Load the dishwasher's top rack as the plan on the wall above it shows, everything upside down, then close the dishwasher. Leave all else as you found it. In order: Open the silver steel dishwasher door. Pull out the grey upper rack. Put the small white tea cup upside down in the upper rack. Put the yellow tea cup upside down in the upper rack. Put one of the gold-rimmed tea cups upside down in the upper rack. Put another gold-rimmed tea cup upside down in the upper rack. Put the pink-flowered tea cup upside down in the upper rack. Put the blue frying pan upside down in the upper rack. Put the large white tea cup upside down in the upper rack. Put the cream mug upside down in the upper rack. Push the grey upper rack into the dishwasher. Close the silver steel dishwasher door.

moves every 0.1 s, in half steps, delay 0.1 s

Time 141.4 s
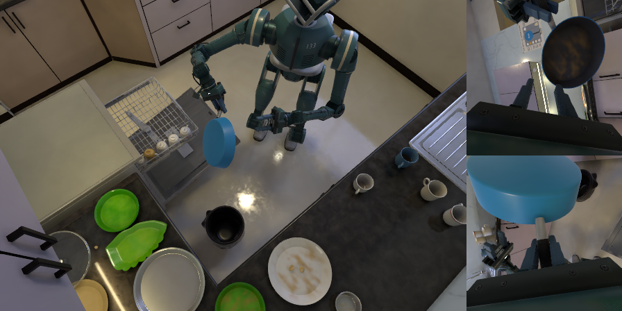C565 R481802447541575448425560527020e452800538 L522791425409473468494584447042e632838477

R397558540504516528500e494482571 L521506489500502489500e521494489
R399568540507518531500 L536510482499502477540e533488479
R402574540508518532500 L558516470500504462540
R401574541507518534500 L577524462498504449540
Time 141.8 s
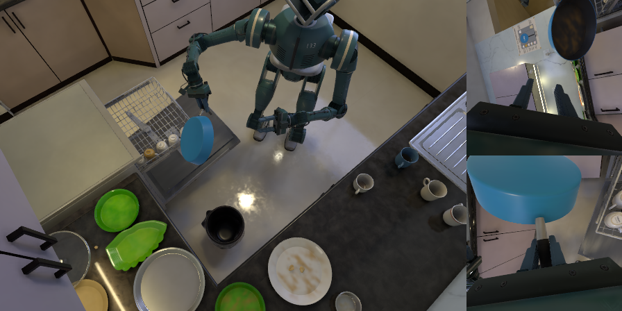C565 R459814455521583449418544537020e450796553 L527793423407481469501584446044e636837475

R401572541507520534500 L591526456498506443540
R402572543507520534500 L596528453498506441532
R402572543507518534500e505492535 L600530451497506439500
R401572541505518535500 L602530453498506438500
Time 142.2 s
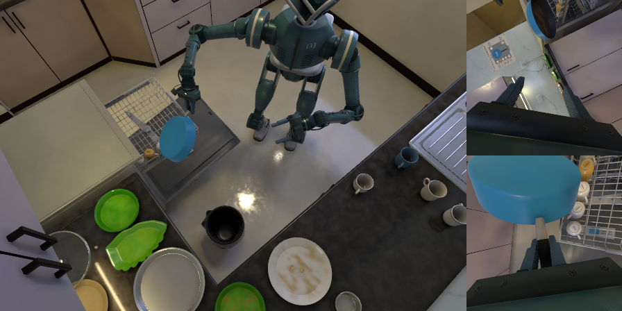C565 R438830465494589455417521552020e450791563 L545798414406519473531577445080e653825462

R400570543505520535500 L605528453498506438500
R402568543507520534500 L605526453498506438500
R402568543507520534500 L607528453498506438500
R402570543507518534500e516538498 L609526454498506438500
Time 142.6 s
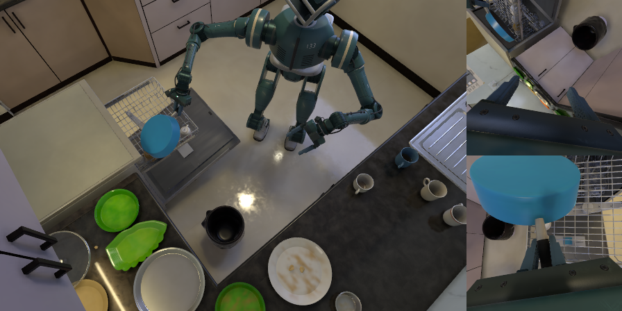C565 R417846474467587464422497563020e452793567 L566805405422558476559555441094e666808453

R407564547507516531500e517538499 L612524454498504438500
R415556549505514527500 L612522454499504439500
R425544553502512521500 L600520457500504445500
R433536557500508514500 L587516463498504449500
